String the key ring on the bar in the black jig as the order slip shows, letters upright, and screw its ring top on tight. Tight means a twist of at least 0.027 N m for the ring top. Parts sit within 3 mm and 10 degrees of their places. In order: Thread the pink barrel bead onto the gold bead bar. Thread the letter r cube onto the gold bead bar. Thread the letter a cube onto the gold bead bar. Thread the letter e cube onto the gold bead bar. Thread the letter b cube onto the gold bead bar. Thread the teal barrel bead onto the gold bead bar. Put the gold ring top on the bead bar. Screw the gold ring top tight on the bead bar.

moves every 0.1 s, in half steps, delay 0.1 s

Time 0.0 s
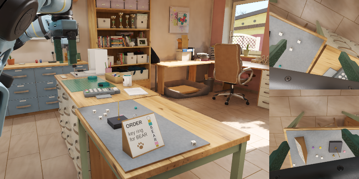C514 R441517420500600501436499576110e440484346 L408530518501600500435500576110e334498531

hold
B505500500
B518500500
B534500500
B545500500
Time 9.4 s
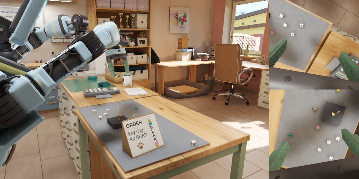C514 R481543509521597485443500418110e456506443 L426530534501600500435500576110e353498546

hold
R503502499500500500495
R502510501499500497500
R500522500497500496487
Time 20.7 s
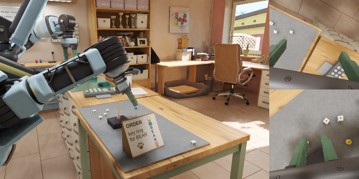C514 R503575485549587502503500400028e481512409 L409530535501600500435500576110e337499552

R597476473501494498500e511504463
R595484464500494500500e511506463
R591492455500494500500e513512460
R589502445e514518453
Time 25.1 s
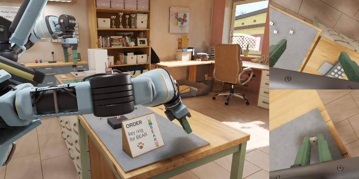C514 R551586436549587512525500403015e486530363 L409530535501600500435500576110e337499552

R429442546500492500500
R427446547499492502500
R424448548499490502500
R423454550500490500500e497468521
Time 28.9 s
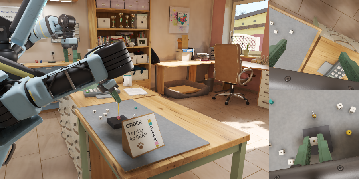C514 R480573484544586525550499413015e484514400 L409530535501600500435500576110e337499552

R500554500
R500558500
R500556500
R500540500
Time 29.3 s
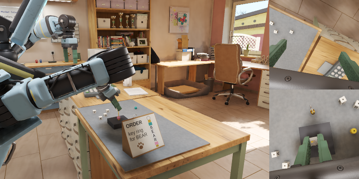C514 R480583484544586525550499413015e485519401 L409530535501600500435500576110e337499552

R500526500
R498514499
R500506500499500502513
R500502500
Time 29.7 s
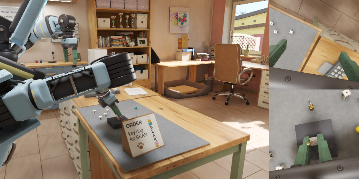C514 R480590484544586525550499413015e486523402 L409530535501600500435500576110e337499552

hold
hold
hold
hold
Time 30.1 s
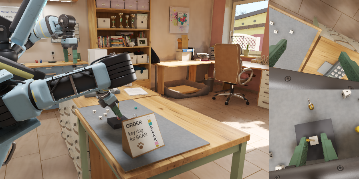C514 R480590484543587524550499413028e486523402 L409530535501600500435500576110e337499552

hold
hold
hold
hold
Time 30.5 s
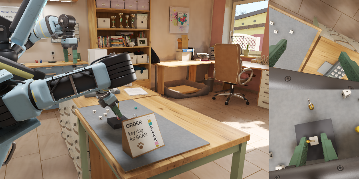C514 R480590484543587524550499413028e486523402 L409530535501600500435500576110e337499552

R492494494
R482488491e496486498
R472484493e494480504
R463484502
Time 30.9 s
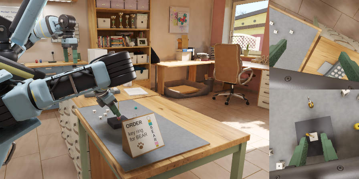C514 R477588483543587525550500413028e486522402 L409530535501600500435500576110e337499552

R462490528502500501500
R464498556502498501500
R464506576500496500500
R458506587500496500500
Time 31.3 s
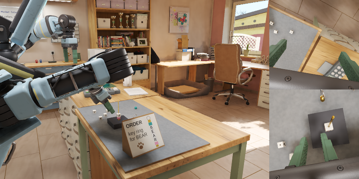C514 R469587490543587526551500414028e483520410 L409530535501600500435500576110e337499552

R456506587501496498500e462504588
R459508580501496498500e460502578
R471516561e470510557
R482524538502498501500
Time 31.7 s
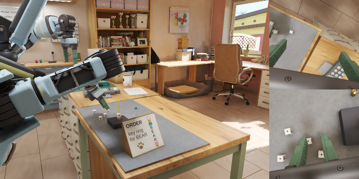C514 R460588508543586526553500415028e476521428 L409530535501600500435500576110e337499552

R492528516502498501500
R497526505
R500516500
hold
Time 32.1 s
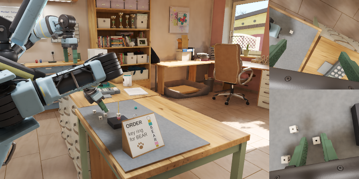C514 R459594512542586527554500416028e474525434 L409530535501600500435500576110e337499552

hold
R501510498
R501522498500502500500
R501528498497502501500
R502524501
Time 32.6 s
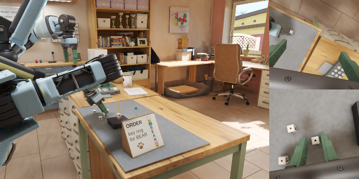C514 R459597511543586527553500415028e474527434 L409530535501600500435500576110e337499552

R500514500
hold
hold
R500500500500500500483
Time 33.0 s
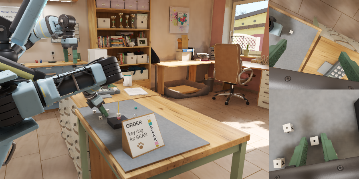C514 R459600511542587526553500415028e474528435 L409530535501600500435500576110e337499552

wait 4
R500500500500500500495
hold
hold
R500490500
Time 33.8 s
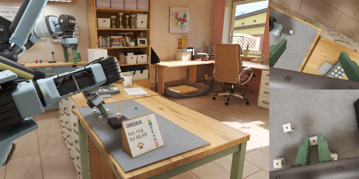C514 R459600511542587526553500415015e474528435 L409530535501600500435500576110e337499552

R501476498
R507458490500502500500
R513446477
R526440459
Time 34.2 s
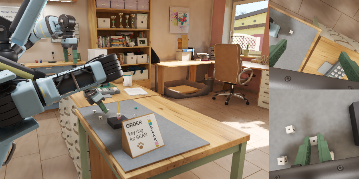C514 R460592509543587526552500415015e475524431 L409530535501600500435500576110e337499552

R534440443500502500500e523456433
R541438433500504500500
R542440431
R541442433500502500500
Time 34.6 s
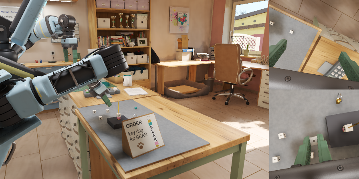C514 R467580497543587526551500414015e479517420 L409530535501600500435500576110e337499552

R539444437500504500500
R533450445
R527462458498502499500
R517480475
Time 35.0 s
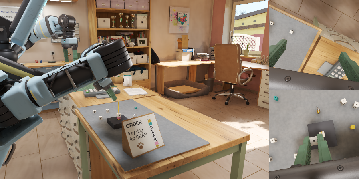C514 R476568484543587525550500413015e483513400 L409530535501600500435500576110e337499552

R508494488
R503500495
R501500498
hold
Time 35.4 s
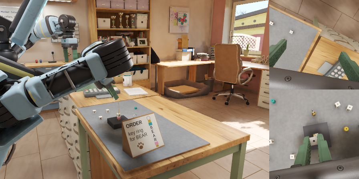C514 R477567482544587525549500413015e483512398 L409530535501600500435500576110e337499552

hold
R508502506e499498502
R515504510e499498502
R516504508
R511506505
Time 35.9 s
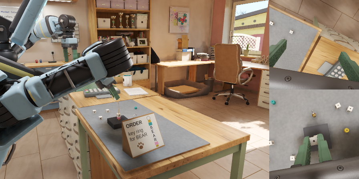C514 R478567483544587525549500413015e483512399 L409530535501600500435500576110e337499552

R505508503
R502510501
R500510500
R500510500
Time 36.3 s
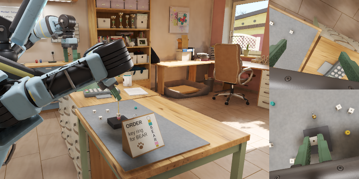C514 R480569484544587525549500413015e484513399 L409530535501600500435500576110e337499552

R500508500
R498506499
R498504499
hold
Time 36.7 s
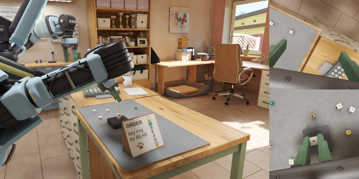C514 R480571484544587525549500413015e484514399 L409530535501600500435500576110e337499552

hold
hold
R500508500
R500520500
R500536500
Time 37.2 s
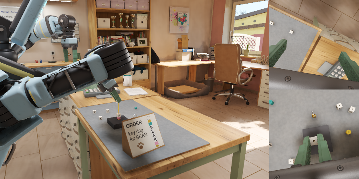C514 R480572484544587525549500413015e484514399 L409530535501600500435500576110e337499552

R500546500
R500548500
R500542500
R498530499e503508504
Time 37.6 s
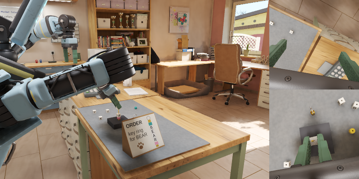C514 R480582484544587524549500413015e486520401 L409530535501600500435500576110e337499552

R500516500
R500508500
R500506500502500501513
hold
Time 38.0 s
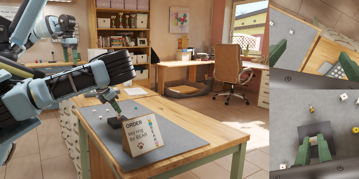C514 R480585484544586524549500413015e486520401 L409530535501600500435500576110e337499552

R500500500500500500500
hold
hold
hold
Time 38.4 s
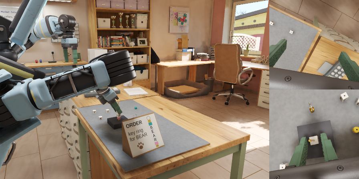C514 R480585484544586525549500413028e486521401 L409530535501600500435500576110e337499552

R492494494
R484488488
R481482480
R487480472500498500500
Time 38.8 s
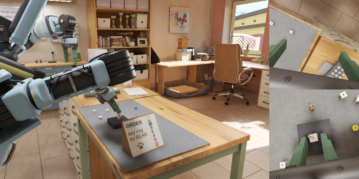C514 R478584482544586525549500413028e486520401 L409530535501600500435500576110e337499552

R513482460500494500500
R542486449500490500497
R567494448500488500500
R582500455499486502500e501520414
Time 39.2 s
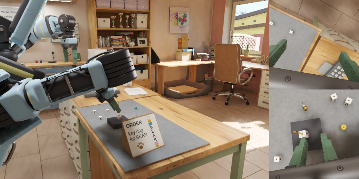C514 R482580473542586528554500416025e487521384 L409530535501600500435500576110e337499552

R592510475499486502500e499518437
R595518501500484500500
R591528524500484500500
R582536537498486499500
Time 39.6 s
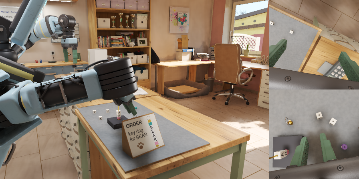C514 R499582469539587531562501422025e487524376 L409530535501600500435500576110e337499552

R561540536500490500500
R538542527501494498500
R518536513
R504528506
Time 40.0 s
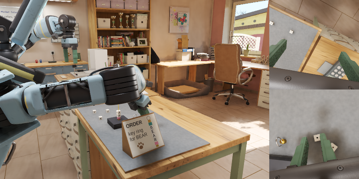C514 R514590475536587534568500427025e489529381 L409530535501600500435500576110e337499552

R500516500
hold
hold
hold
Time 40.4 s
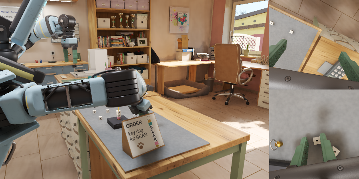C514 R514594476537587534568500427025e489531382 L409530535501600500435500576110e337499552

R501510498501496503500
R504520495
R504526495500498500500e500502500
R500524500e501502503
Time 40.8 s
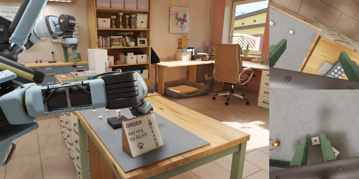C514 R515597475535587535569501428025e490533381 L409530535501600500435500576110e337499552

R497512501
R500504500
hold
R500500500500500500486
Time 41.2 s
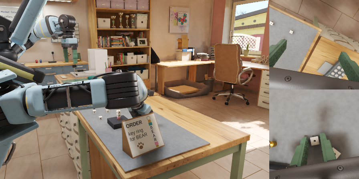C514 R515600475536587535570500428025e490533382 L409530535501600500435500576110e337499552

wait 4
R500500500500500500495
R500500500500500500504
hold
hold
R500488500
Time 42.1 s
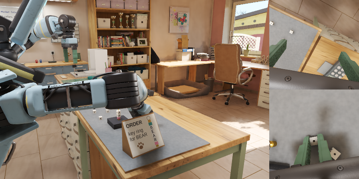C514 R515599475536587535570500428015e490533382 L409530535501600500435500576110e337499552

R497472501
R488448503500502500500
R476430504500506500500
R459418507500510500500
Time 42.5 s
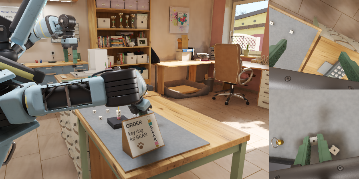C514 R513591476536586535569500427015e489531381 L409530535501600500435500576110e337499552

R444418511500514500500e490450517
R434422513498516499500
R429428515497516501500
R419440517499516502500
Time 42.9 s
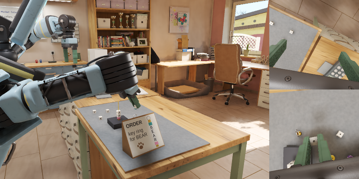C514 R500574478540586531561500421015e487521384 L409530535501600500435500576110e337499552

R413456516500514500500
R415476515500512500500e483462545
R427492514500512500500
R451502510
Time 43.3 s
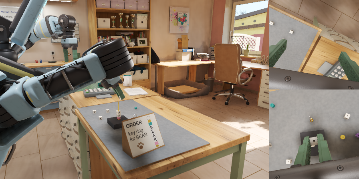C514 R482566481542587527552501415015e484512393 L409530535501600500435500576110e337499552

R475506506500504500500
R491506500
hold
hold
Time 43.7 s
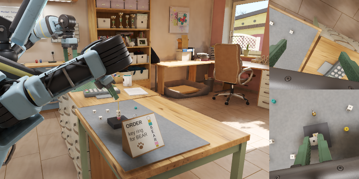C514 R477567482543587525550500413015e483510398 L409530535501600500435500576110e337499552

hold
R508502506
R515504510
R516506508
R511506505
